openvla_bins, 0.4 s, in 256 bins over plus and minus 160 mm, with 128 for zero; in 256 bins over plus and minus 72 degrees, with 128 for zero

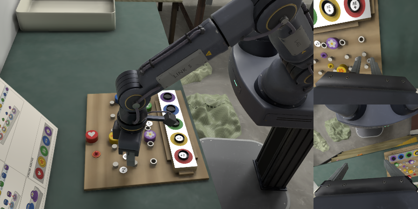R 167 -369 978, -7 74 67, -2 67 -74, 110. L -65 135 773, -6 74 67, -10 67 -74, 27. Base. Camera 679, 7 -74 -67

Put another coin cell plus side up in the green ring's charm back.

128 128 128 128 128 128 255 115 135 122 128 129 128 63 128 128 128
